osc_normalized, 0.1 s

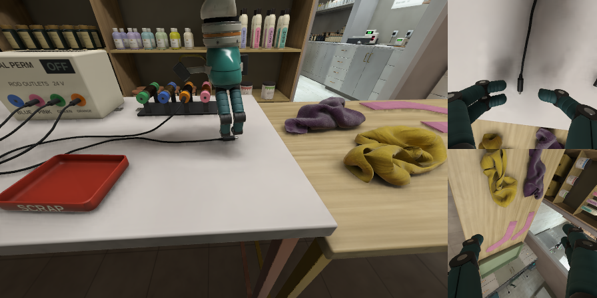R 452 -339 280, 70 -15 -70, 67 49 56, 126, tips 0 -75 146, 12 74 147, -12 74 147. L 497 69 33, 2 -5 -100, 93 37 1, 46, tips 0 32 130, 12 -31 131, -12 -31 130. Base. Head 11 35. Camera 194 16 194, 80 15 -58, 19 -98 0

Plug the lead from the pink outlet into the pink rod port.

[0.000, 0.000, 0.000, 0.000, 0.000, 0.000, -1.00, 0.000, 0.000, 0.000, 0.000, 0.000, 0.000, 0.000, 0.000, 0.000, -0.006, -0.002, -0.038, 0.000, 0.000, 0.000, 0.41, 0.000, -0.049, -0.001, 0.000, 0.034, -0.001, 0.000, 0.032, 0.001, 0.000, 0.000, 0.000, 0.000, 0.000]
